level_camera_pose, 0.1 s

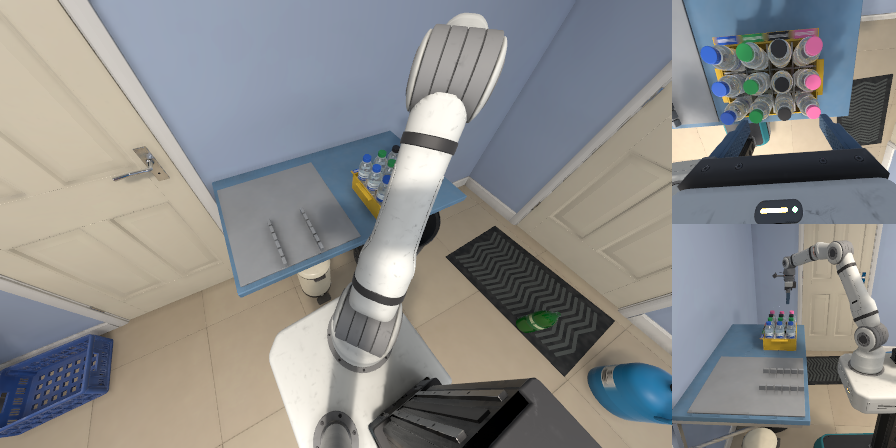R 286 416 665, -1 100 4, 89 -1 45, 100. Base. Camera 692, 0 80 60, 100 0 0
R571604416499600504589499545100 B500500500

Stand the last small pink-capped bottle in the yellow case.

R567601416500600501589499545100
